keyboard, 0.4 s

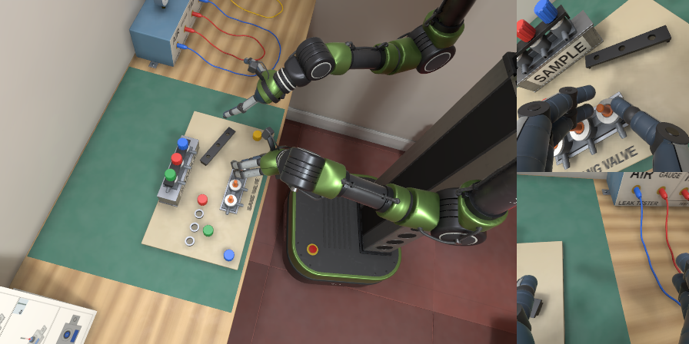R 34 787 613, -65 65 39, 34 -22 92, 126, tips 0 -81 142, 12 82 142, -12 82 142. L 49 822 400, -70 68 21, 63 45 63, 17, tips 0 17 146, 12 -16 146, -12 -17 147. Camera 880, 10 90 42, 99 -11 0

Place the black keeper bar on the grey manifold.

R> middle 0 -1 0 L> r9
